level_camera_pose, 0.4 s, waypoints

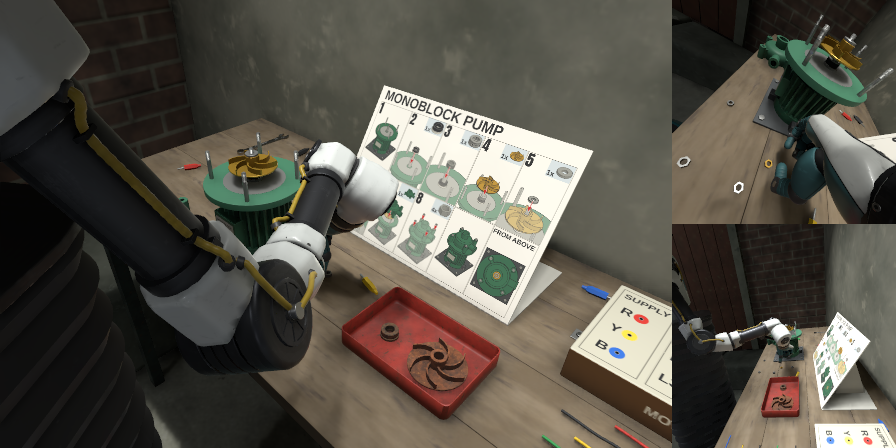R -59 543 656, -14 98 -10, -59 0 81, 13, tips 17 28 107, 18 67 108, 6 44 74, -10 40 66, -21 39 60. Base. Camera 592, -1 57 82, 100 1 0
R485636414486598490441500581013t500500500i500500500m500500500r500500500l500500500 B500500500

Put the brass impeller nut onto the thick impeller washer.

R483649413486598490442500581013i500499500m499500500l501500499
